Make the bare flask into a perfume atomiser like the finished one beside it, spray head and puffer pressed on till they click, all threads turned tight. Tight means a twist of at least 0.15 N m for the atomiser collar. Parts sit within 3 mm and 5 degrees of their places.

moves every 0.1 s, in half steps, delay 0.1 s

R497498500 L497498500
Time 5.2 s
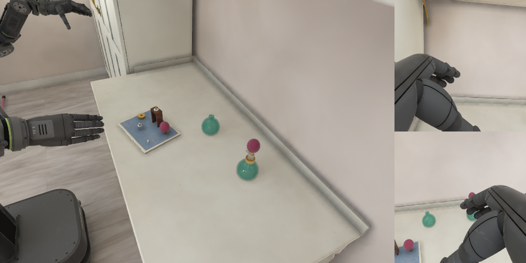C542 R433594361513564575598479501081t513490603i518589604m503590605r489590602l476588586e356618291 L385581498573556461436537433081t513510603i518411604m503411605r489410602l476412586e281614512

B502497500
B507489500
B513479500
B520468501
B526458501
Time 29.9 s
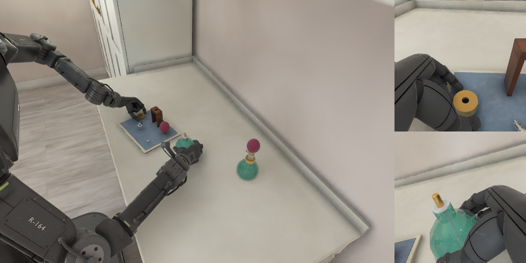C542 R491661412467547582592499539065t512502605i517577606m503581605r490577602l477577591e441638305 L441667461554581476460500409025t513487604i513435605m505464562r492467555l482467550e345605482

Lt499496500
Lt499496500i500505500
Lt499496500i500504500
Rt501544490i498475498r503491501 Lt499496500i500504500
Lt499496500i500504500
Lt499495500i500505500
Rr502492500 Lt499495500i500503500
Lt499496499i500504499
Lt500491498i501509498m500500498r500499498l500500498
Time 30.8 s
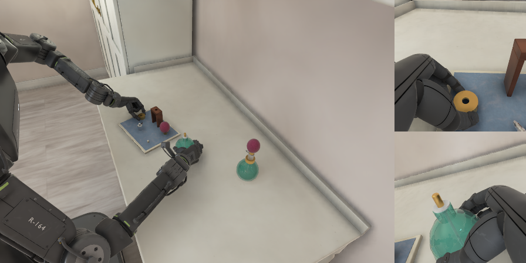C542 R491661412467547582592499539065t513502605i518577606m503581605r490577603l477577591e441639305 L441667461554581477460500409016t514482605i513442606m505464562r492467555l482467550e345605482

Lt500486496i502514496m500500497r500500497l501500498
hold
Lt500486497i502514496m500500497r500500498l501500498
Lt500489498i501512497m500500497r500500498
Lt500487497i501513496r500500498l500500498
Li501514496m500500497r500500498l500500498
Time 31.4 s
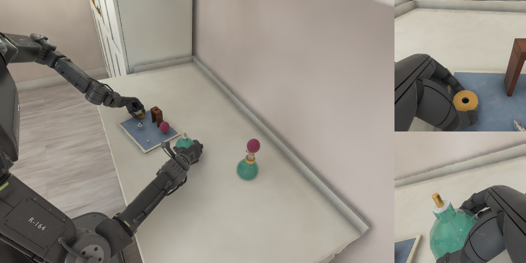C542 R491661412467547582592499539065t513502605i518577606m503581605r490577603l477577591e441639305 L441667461554581477460500409014t514480604i513443605m505464558r492466551l483467547e345605482

Li502514496r499500498
L499498498t500486497m500500497r499500498l500500498
L499486498
L499470496t500488497i502512497m500499498r500499498l500499499
L505446484500504500500t500493498i501508498r500499499l500499499
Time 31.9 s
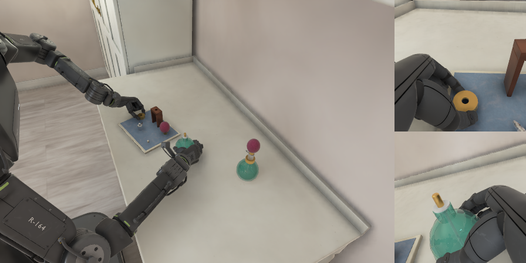C542 R491661412467547582592499539065t513502605i518577606m503581605r490577603l477577591e441639305 L440666461554581477460500409015t513480604i513443605m505463554r491467549l482467544e345605482

L511430464500508500500t501494499i501506499m500499500r500498500
L518416444500514500500m500500501l500499500e522480509
L525410426500518500500e536484508
L535412416500522500500t500492499i500507499m500500501e552490506
L548420411500526500500t501491498i501509498e567500499
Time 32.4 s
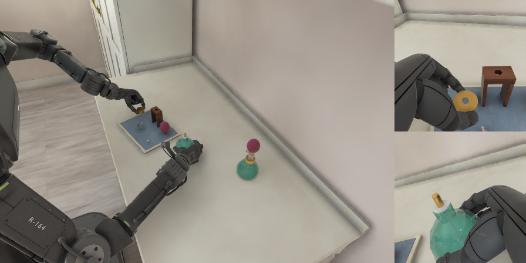C542 R491661412467547582592499539065t513502605i518577606m503581605r490577603l477577591e441638305 L444651451552581473453500412016t513481604i513442605m505463554r492465548l482466544e347602484

L567438412500528500500t501490498i501511497e585508493
L583454415499532498500t501489498i502512497m500500499r500499499l500500499e596510485
L595472421499532498500t501487497i502513496e602512478
L605484426499534498500t501486497i502514496e604510472
L609492428500534500500m500500499r500500499e605506466
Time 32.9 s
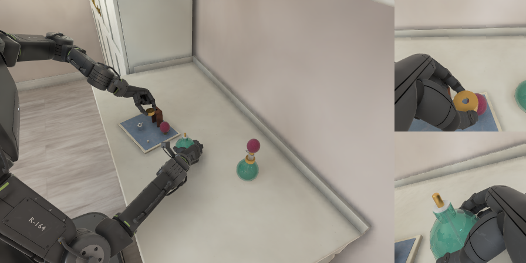C542 R491661412467547582592499539065t513502605i518577606m503581605r490577603l477577591e441639305 L459640434545581462435500424015t514481605i513443605m505463554r492464548l481465543e365603482

L610494430500534500500l500499500e604502462
L611494431500534500500e602498456
L609494432499532498500e599492452
L599498438499530498500
L583504447499524498500
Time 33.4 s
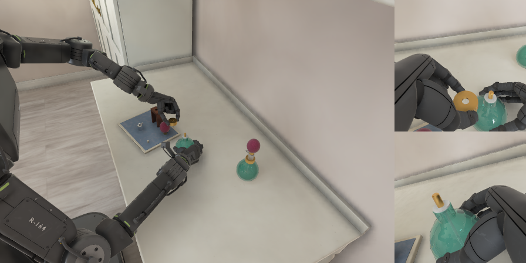C542 R491661412467547582592499539065t513502605i518577606m503581605r490577603l477577591e441639305 L482639419534581452419500442015t514481605i513443605m505463553r492464547l481465543e386603474

L555516466499516498500
Rt502544491 L530528483
L509528496
L500516500502500499500t501488497i501511497
Lt501492498i501507498
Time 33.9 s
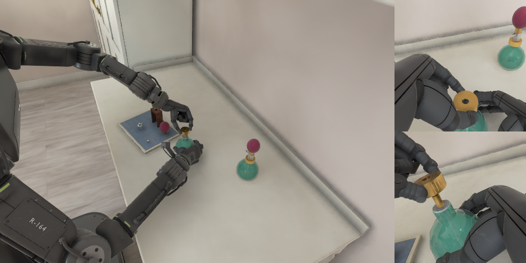C542 R491661412467547582592499539065t513502605i518577606m503581605r490577603l477577591e441639305 L491643413529581449414500450015t514481605i513443605m505463553r492464547l481465543e396604468

Lt500493499i500506499m500500501r500500501l501501501
L497500500500500500500i501506499
Lm500500502
L498504501t500494499r500501501
L498510501503500498500
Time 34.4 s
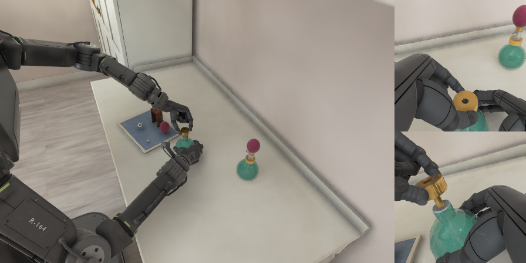C542 R491662412467547582592498539065t513502605i518577606m503581605r490577603l477577591e441639305 L491643413529581450414500450016t513481605i512442605m505463554r492464548l482466544e396604468

L500516500
L499518498503500498500
L499516498
L497516500
L498516501
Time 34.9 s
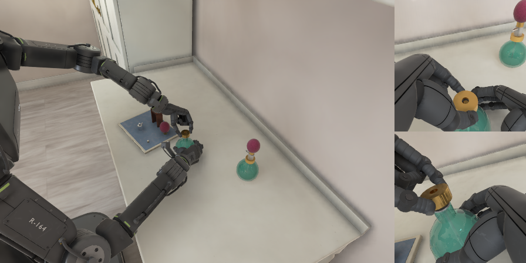C542 R491662412467547582592498539065t513502605i518577606m503581605r490577603l477577591e441639305 L491646413530582451414502450016t513481605i513442606m505463555r492465549l482466544e396606467

L498518501
L498514501
hold
Ll500500501
Lt500491498i501508498
Lt500490498i501509498m500500499l500499500
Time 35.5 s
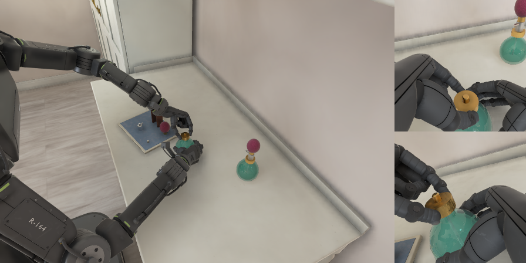C542 R491662412467547582592498539065t513502605i518577606m503581605r490577603l477577591e441639305 L491649413530582451414502450016t514481605i513443605m505463555r492465549l482466544e395607466

Lt500489497i501510497r500499499
Lt500491498i501508498l500500499
Lt500497500i500503500r500500499l500501500
Lt500501500i500499500m500500501r500501501
Lt500501500i500498500r500501501
Lt500502500i500498500
Lt500502500i500497500
Lt499506500i500494500m500500501r500500501l500500501
Li500493500m500501504r500501503l501501503
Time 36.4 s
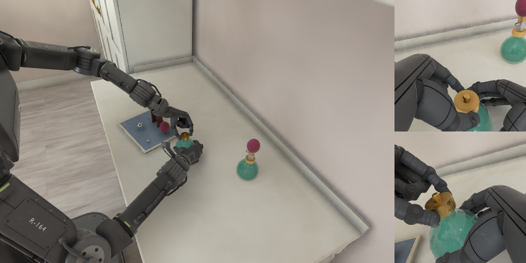C542 R491662412467547582592498539065t513502605i518577606m503581605r490577603l477577591e441639305 L491649413530582451414502450020t514484605i513440605m505463555r492465549l481466544e395608466

Lt499503500m500500505r500501504l500500503
Lm500500505l500500503
Lt499500500m500500504r500500504l500500502
Lr500500502
L497498500r500500502l501501502
L494490505
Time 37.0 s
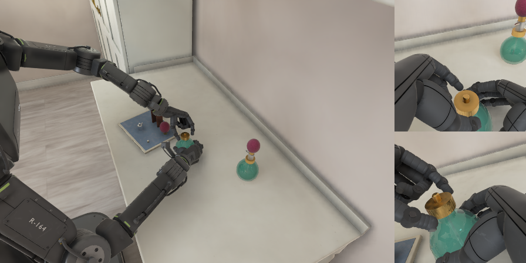C542 R491662412467547582592498539065t513502605i518577606m503581605r490577603l477577591e441639305 L491649413530582451414502450027t513488605i513434605m505463562r492466554l482467548e395608466

L491480512e497482512
L491476514
L491478512
L493486508
hold
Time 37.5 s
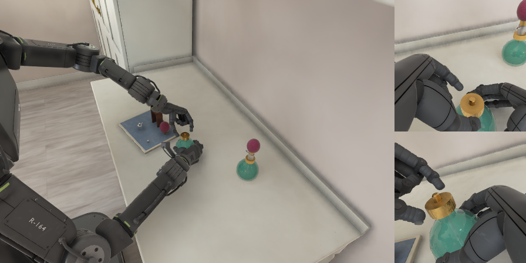C542 R491662412467547582592498539065t513502605i518577606m503581605r490577603l477577591e441639305 L490646415530582451414502450027t513489605i513434605m505463562r492466555l482467550e394605468

hold
Rt500544490m500486500
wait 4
L497500500
hold
hold
Li500498500m500500501
Lt500505501i501493501m499499510
Lt500513501i504486501m498488529
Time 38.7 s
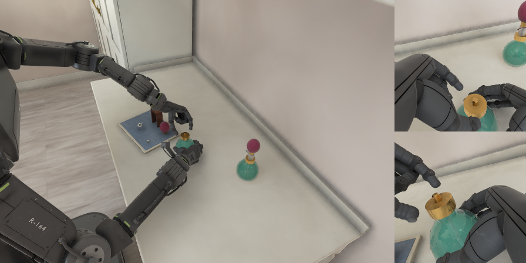C542 R491661412467547582592498539065t513502605i518577606m503581606r490577603l477577591e441639305 L489645416530582451414502450028t513489605i513433606m505463563r492466555l482467550e394604469

Lt500519499i506481499m499463540
Lt500517497i505485498m500451532
Li504491498m501459515
Li502496499m502477502
Lm501491499
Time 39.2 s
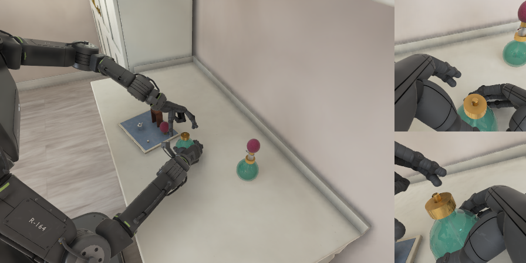C542 R491661412467547582592498539065t513502605i518577606m503581606r490577603l477577591e441639305 L489645416530582451414502450081t513509603i519412605m505416606r492466555l482467550e394604469

Lt500501500
hold
hold
L497498500501500502500t500498501i500501500m500501500
L499498498504496505500t500488501i500506501m500507500
L500498497507490510500t500483501i500511501m500512500
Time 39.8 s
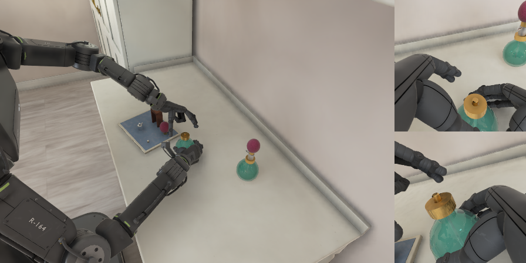C542 R491661412467547582592498539065t513502605i518577606m503581606r490577603l477577591e441639305 L489645416530582451414502450081t513510603i520412605m505411605r492466555l482467550e394604469

L501498494512484513500i500514500m500513500
L501498494517480512500t500489500i500512500m500512500
L501498492521478514500t500489500i500512500m500512500
L501498492522476516500t500493500i500512500m500512500
L503500490522474519500t500494500i500505500m500505500
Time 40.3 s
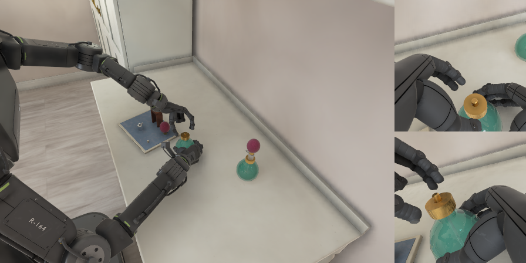C542 R491661412467547582592498539065t513502605i518577606m503581606r490577603l477577591e441639305 L490645415528589463420500440046t513489605i520431605m505430605r492466555l482467550e398603466

L503502490523472520500t500496500i500505500m500505500e555472456
L503502490524472522500t500498500i500501500m500501500e561456451
L504500489522470523500t500493499i500504499m500504499r500500499l500500499e567434447
L504502489522470526500t500501500i500501500m500501500r499500500l500500501e571410439
L503502490522470526500t500495500i500503500m500503500r500500499l500500499e573392427
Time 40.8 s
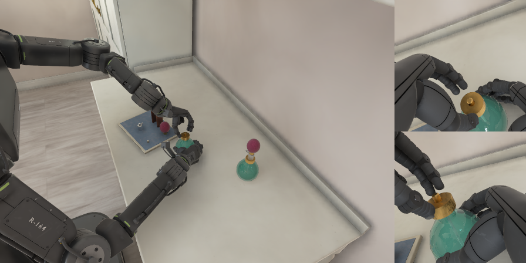C542 R491661412467547582592498539065t513502605i518577606m503581606r490577603l477577591e441638305 L490646414520596481432500426035t513484604i520437605m505436605r492466555l482467550e410597457

L502502493520470527500t500502501i500499501m500500501r500500501l500500501e566396418
L505502496519470526500t500501500e556410408
L505502496514472522500e542438413
L503502498510474517500e533454420
L500502497506476511500
